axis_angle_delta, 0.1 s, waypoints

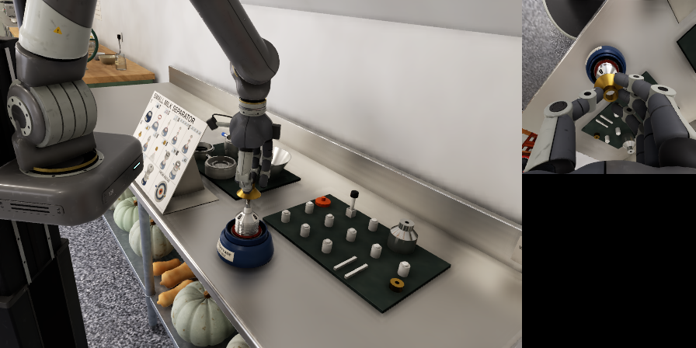R 412 165 210, 1 6 -100, 14 99 6, 22, tips 0 -21 175, 30 16 177, 0 25 179, -30 16 177. Base. Camera 489 -637 620, -6 90 -44, 99 9 6

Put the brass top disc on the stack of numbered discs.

position: 0.1 -0.2 -0.3; rotation: 1.00 0.05 0.00 3.2; gripper: 0.7; thumb: 0.0 0.5 -0.2; index: 0.0 0.0 0.0; middle: 0.0 -1.1 -0.3; ring: 0.0 0.0 0.0
base: 0.0 0.0 0.0
